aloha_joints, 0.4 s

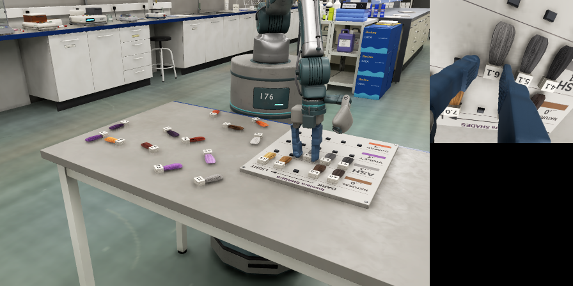R joints -6 55 92 9 30 28, 637 85 27, 5 8 -100, 49 87 10, 35. Torso joints 264. Base. Camera 1616 -144 478, -92 -6 -39, -6 100 0
[-0.108, 0.965, 1.597, 0.156, 0.524, 0.489, 0.39, 0.264, 0.000, 0.000, 0.000]

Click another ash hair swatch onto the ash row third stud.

[-0.095, 0.915, 1.606, 0.146, 0.562, 0.504, 0.39, 0.264, 0.000, 0.000, 0.000]
